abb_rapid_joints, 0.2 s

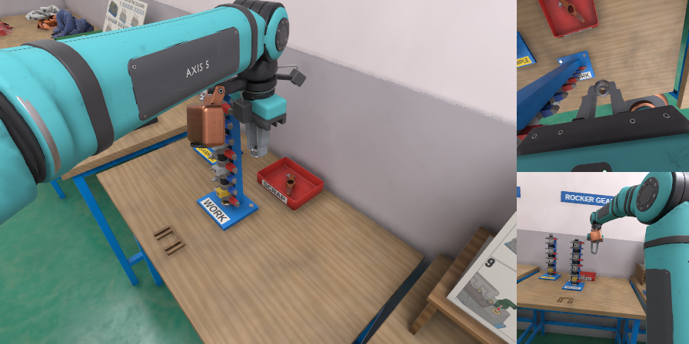R joints -27 10 84 0 86 -158, 681 323 281, 0 0 -100, 9 -100 0, 23. Base. Camera 406 -83 633, 43 63 -65, 82 -57 0
MoveAbsJ [-27.4,9.8,83.8,0.2,86.3,-157.8], vmax, fine, tool0;
g_MoveTo 23.4;
Set_base [0.0,0.0,0.0];

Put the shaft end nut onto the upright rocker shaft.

MoveAbsJ [-27.9,10.6,76.4,0.2,93.0,-161.3], vmax, fine, tool0;
g_MoveTo 0.0;
Set_base [-0.1,0.0,0.0];
